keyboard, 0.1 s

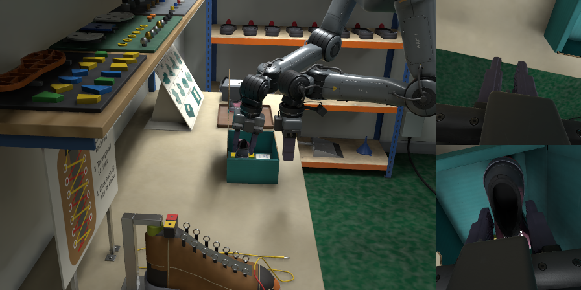R 90 653 1414, -14 99 1, -99 -14 3, 44. L 210 598 1261, 0 100 0, 3 0 100, 19. Base. Camera 739, 1 41 91, 100 -1 0

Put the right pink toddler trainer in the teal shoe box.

R> f14 s1 x10
